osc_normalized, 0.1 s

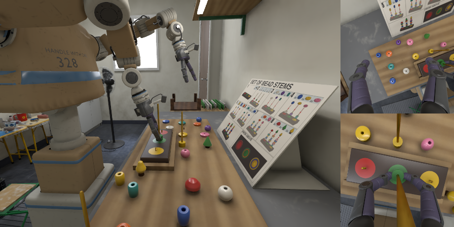R 381 -9 65, 36 6 -93, 16 -99 0, 21, tips 0 -18 146, 0 20 145. L 518 218 268, 34 -12 -93, -34 -94 0, 126, tips 0 75 146, 0 -74 147. Base. Camera 465 -577 300, -6 97 -25, 100 6 -2

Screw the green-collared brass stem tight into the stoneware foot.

[0.001, -0.004, 0.001, 0.000, -0.004, 0.091, 0.89, 0.000, -0.061, 0.025, 0.000, 0.083, 0.039, 0.000, 0.000, 0.000, 0.000, 0.000, 0.000, -1.00, 0.000, 0.000, 0.000, 0.000, 0.000, 0.000, 0.000, 0.000, 0.000]
